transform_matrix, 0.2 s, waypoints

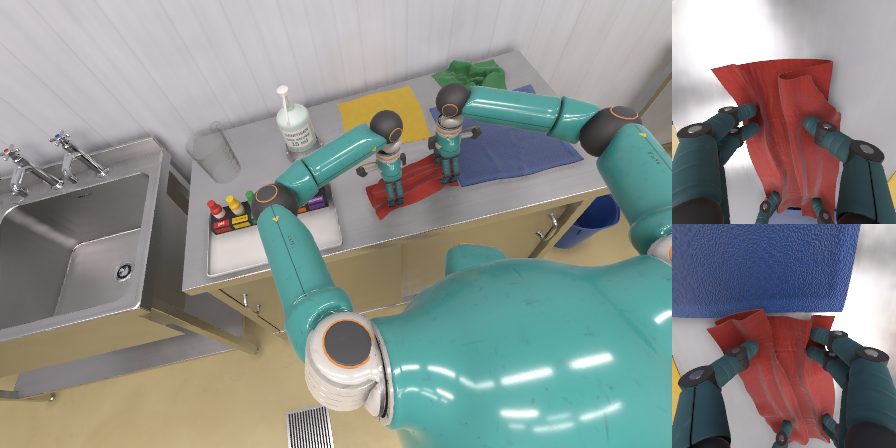R 503 -97 917, -1 0 -100, -100 0 1, 55, tips 0 -37 145, 12 36 146, -12 33 146. L 476 58 917, -1 -1 -100, 100 1 -1, 50, tips 0 31 144, 12 -38 146, -12 -36 146. Base. Camera -52 177 1665, 53 6 -85, -18 -97 -18
right matrix: -0.002 -1.000 -0.011 0.503 -1.000 0.002 0.000 -0.097 0.000 0.011 -1.000 0.917; gripper: 0.055; thumb: 0.000 -0.037 0.145; index: 0.012 0.036 0.146; middle: -0.012 0.033 0.146
left matrix: -0.006 1.000 -0.013 0.476 1.000 0.005 -0.006 0.058 -0.006 -0.013 -1.000 0.917; gripper: 0.050; thumb: 0.000 0.031 0.144; index: 0.012 -0.038 0.146; middle: -0.012 -0.036 0.146
base: 0.000 0.000 0.000

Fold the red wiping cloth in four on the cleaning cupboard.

right matrix: -0.002 -1.000 -0.026 0.503 -1.000 0.002 -0.003 -0.098 0.003 0.026 -1.000 0.918; gripper: 0.071; thumb: 0.000 -0.046 0.146; index: 0.012 0.045 0.146; middle: -0.012 0.045 0.146
left matrix: -0.006 1.000 -0.019 0.476 1.000 0.006 -0.005 0.059 -0.005 -0.019 -1.000 0.919; gripper: 0.069; thumb: 0.000 0.045 0.145; index: 0.012 -0.045 0.147; middle: -0.012 -0.045 0.147
